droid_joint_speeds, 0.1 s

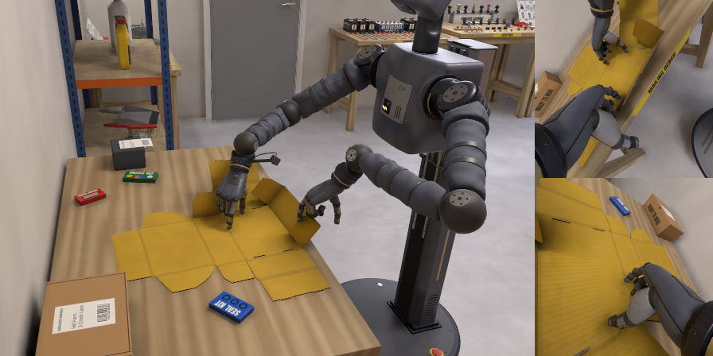R joints 52 22 -64 79 56 -54 -4, 591 -18 17, 0 0 -100, 63 78 0, 52, tips 15 0 125, 15 92 126, 7 43 73, -10 41 65, -21 40 59. L joints 49 53 -76 134 35 -73 54, 384 127 62, -9 5 -99, -89 45 10, 56, tips 15 -3 125, 14 -106 121, 6 -44 74, -10 -40 66, -21 -39 59. Torso joints 680. Base. Camera 928 1199 778, -30 -84 -45, -95 32 4

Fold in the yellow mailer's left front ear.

[0.00, 0.00, 0.00, 0.00, 0.00, 0.00, 0.00, 0.42, 0.000, 0.000, 0.000, 0.000, 0.000, 0.000, 0.000, 0.000, 0.000, 0.000, 0.000, 0.000, 0.000, 0.000, 0.000, 0.06, -0.02, 0.10, -0.01, 0.08, -0.15, 0.16, 0.44, 0.000, 0.000, 0.000, 0.004, 0.031, 0.010, 0.000, 0.000, 0.000, 0.000, 0.000, 0.000, 0.000, 0.000, 0.000, 0.000, 0.000, 0.000, 0.00]
